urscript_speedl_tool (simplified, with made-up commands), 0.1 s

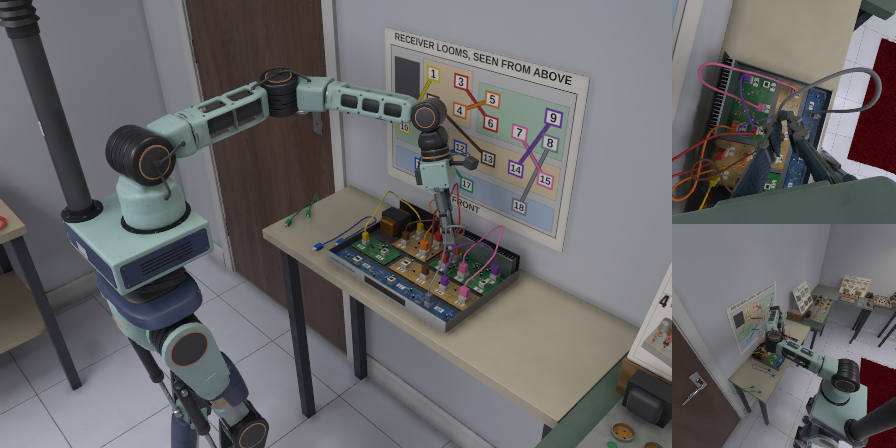R 208 840 1220, 14 95 -28, -31 -22 -92, 11. Base. Camera 991, -3 55 84, 100 6 0

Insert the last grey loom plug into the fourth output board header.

speedl(in_tool([0.053, -0.017, -0.005, -0.01, 0.35, 0.63]), a=5)
rq_move(255)
set_base([0.000, 0.000, 0.00])
